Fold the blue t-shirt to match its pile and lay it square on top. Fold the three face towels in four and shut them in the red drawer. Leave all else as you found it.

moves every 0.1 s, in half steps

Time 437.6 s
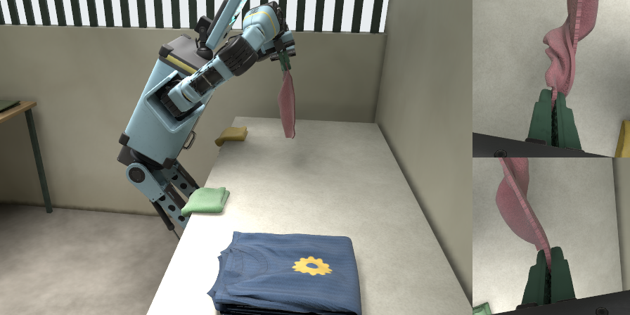C524 R549582641537593502592463488003e500556573 L554598690517587453404525512003e532587781

R516474498488504500500 L508530471472508514500
R514476498488504500500 L506530469472508514500
R510482497490504499500 L504526471476506513500
R508486497492504499500 L503524475479504511500
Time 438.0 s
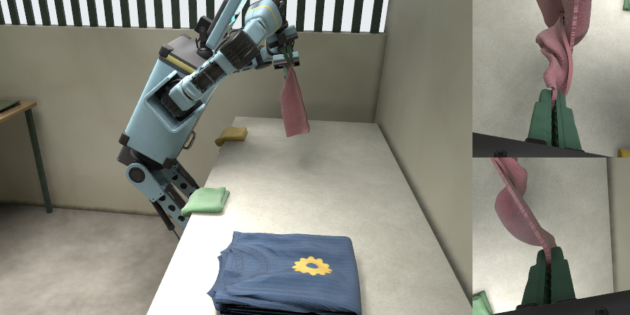C524 R552577641537593492592462488003e501552579 L556605683505576435402517512003e533597783

R506490497494502501500 L501520480483504508500
R504494499494502501500 L502518484487504508500
R502496500 L501510490
hold
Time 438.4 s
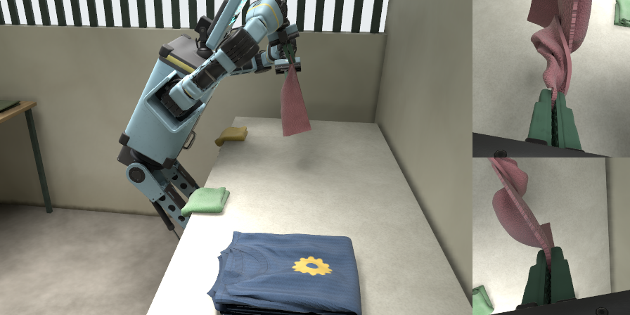C524 R553576641536593488592463488003e501551582 L557608680500570429402514513003e533603783

L500500500500500500500
hold
hold
L501492510500500500529
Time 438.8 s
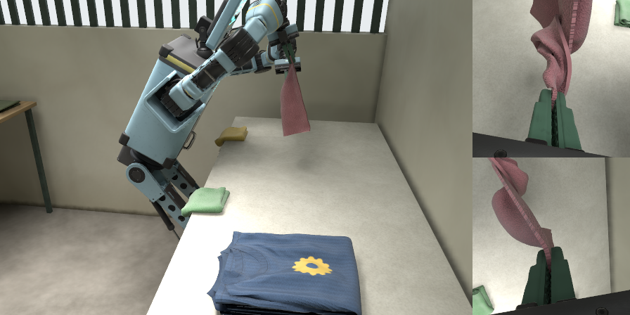C524 R553575640536592488592463488003e501551582 L557607680500570429402514513003e533603783

L501484520
R500500500 L502486528496498503500
L502496532491494507500
L498506543485492510500e462520551
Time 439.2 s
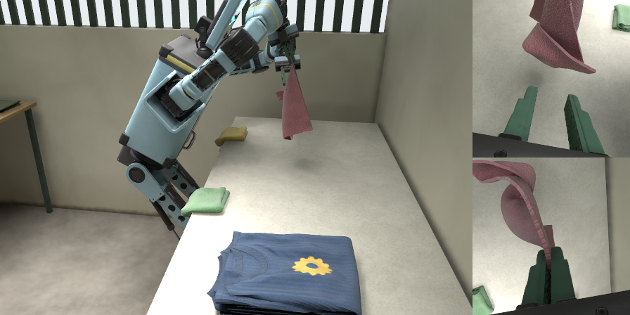C524 R553576640536592488592462488003e501551581 L557605687500567425401511510032e530604788

Re494494501 L493512551481492511500e450524561
L487518556479490511500e438530567
L483524557477490511500e428530568
L482532549475490509500
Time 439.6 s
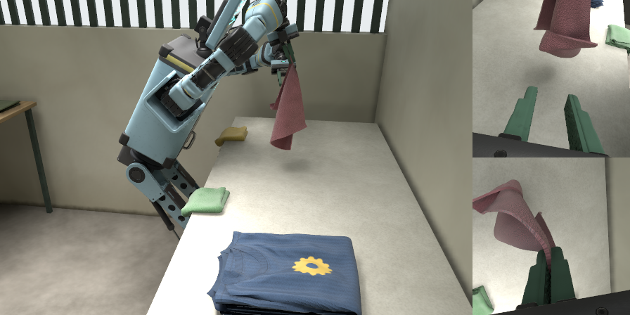C524 R553575641536592488592462488003e501550581 L554610699502554416400505500032e517610802

L481536541473490508500
L480540535474492503500
L480544531476492501500
L479546525476494501500
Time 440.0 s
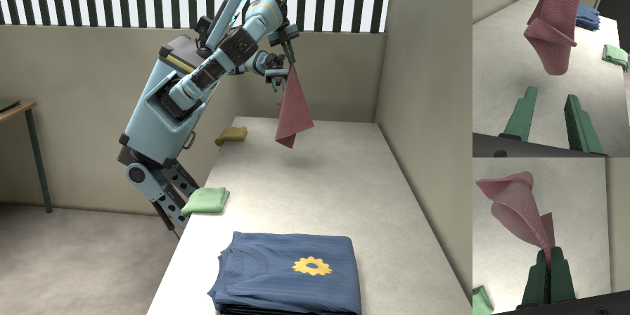C524 R553575640536592488592463488003e501550581 L550619706507537407400502493032e500614813

L479548521478494501500
L482544515482494500500
L483540508484496500500
L485534506486496500500
